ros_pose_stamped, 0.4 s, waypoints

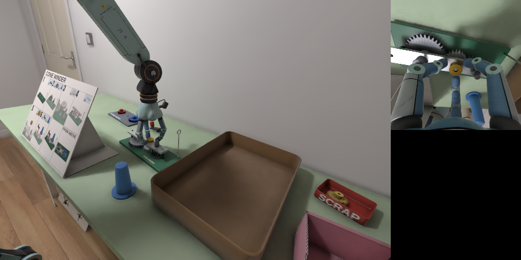R 465 -229 67, -1 0 -100, -53 -85 0, 38, tips 0 -27 147, 23 13 146, -24 14 146. Base. Camera 3 -645 403, 81 40 -43, 47 -88 8
pose: {position: {x: 0.4647, y: -0.2287, z: 0.0674}, orientation: {x: 0.961, y: -0.277, z: -0.003, w: 0.001}}
gripper: {position: 0.0381}
thumb: {thumb_x: 0.0000, thumb_y: -0.0269, thumb_z: 0.1468}
index: {index_x: 0.0233, index_y: 0.0130, index_z: 0.1460}
middle: {middle_x: -0.0237, middle_y: 0.0142, middle_z: 0.1463}
base: {forward: 0.0000, left: 0.0000, turn_left: 0.000}

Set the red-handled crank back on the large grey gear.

pose: {position: {x: 0.4648, y: -0.2287, z: 0.0730}, orientation: {x: 0.976, y: -0.219, z: -0.003, w: 0.002}}
gripper: {position: 0.0375}
thumb: {thumb_x: 0.0000, thumb_y: -0.0264, thumb_z: 0.1470}
index: {index_x: 0.0236, index_y: 0.0132, index_z: 0.1460}
middle: {middle_x: -0.0230, middle_y: 0.0139, middle_z: 0.1464}
base: {forward: 0.0000, left: -0.0002, turn_left: 0.000}
